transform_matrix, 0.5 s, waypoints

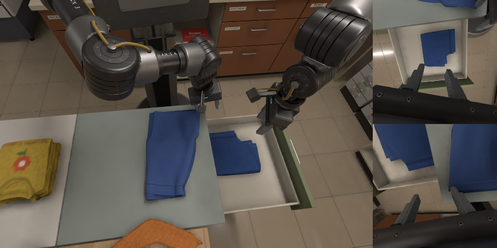R 361 130 879, 3 21 -98, -14 -97 -21, 66. L 536 224 1023, -2 -8 -100, -88 47 -3, 44. Base. Camera 730 -73 1523, -44 14 -89, 26 97 3
right matrix: 0.990 -0.140 0.029 0.361 -0.143 -0.968 0.206 0.130 -0.001 -0.208 -0.978 0.879; gripper: 0.066
left matrix: -0.468 -0.883 -0.015 0.536 -0.880 0.468 -0.084 0.224 0.081 -0.026 -0.996 1.023; gripper: 0.044
base: 0.000 0.000 0.000

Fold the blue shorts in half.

right matrix: 0.989 0.150 0.011 0.399 0.147 -0.976 0.158 0.118 0.035 -0.155 -0.987 0.931; gripper: 0.042
left matrix: -0.468 -0.883 -0.015 0.536 -0.880 0.468 -0.084 0.225 0.081 -0.026 -0.996 1.023
